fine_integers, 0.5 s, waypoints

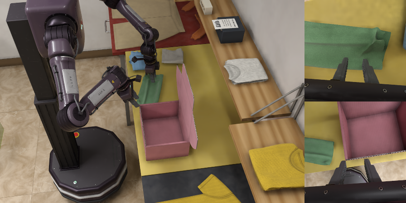R 345 -198 187, 42 0 -91, -7 -100 -4, 40. L 468 81 52, 13 -5 -99, 31 95 0, 32. Base. Camera 285 -1267 1397, 8 66 -75, 99 -14 -1
34548,-19777,18713,-30451,1262,-6756,3998,46820,8140,5193,4741,29724,-380,3159,0,0,0

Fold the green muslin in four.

34529,-20017,18602,-30433,1261,-6746,3998,46815,8022,5208,4737,29723,-354,3159,290,-9399,-1
